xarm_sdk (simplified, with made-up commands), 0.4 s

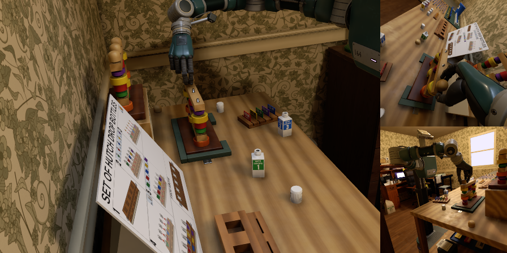R 588 -189 181, 1 0 -100, 19 98 0, 40, tips 15 19 124, 23 74 125, 6 74 125, -10 40 66, -21 39 59. Base. Camera 712 920 572, -9 -89 -45, -98 15 -10
arm.set_servo_cartesian([588.0, -189.0, 180.7, 179.9, 0.5, 169.1])
arm.set_gripper_position(357)
arm.move_thumb(14.9, 18.9, 124.5)
arm.move_index(23.3, 74.5, 125.1)
arm.move_middle(6.2, 74.0, 124.8)
arm.move_ring(-9.8, 39.9, 65.9)
arm.move_little(-21.0, 39.4, 59.1)
base.move(0.0, 0.0, 0.0)

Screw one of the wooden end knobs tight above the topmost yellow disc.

arm.set_servo_cartesian([588.6, -187.8, 180.5, 180.1, 1.3, 223.9])
arm.set_gripper_position(356)
arm.move_thumb(14.9, 19.0, 124.5)
arm.move_index(23.3, 74.6, 125.1)
arm.move_ring(-9.9, 39.9, 65.5)
arm.move_little(-21.0, 39.8, 58.9)
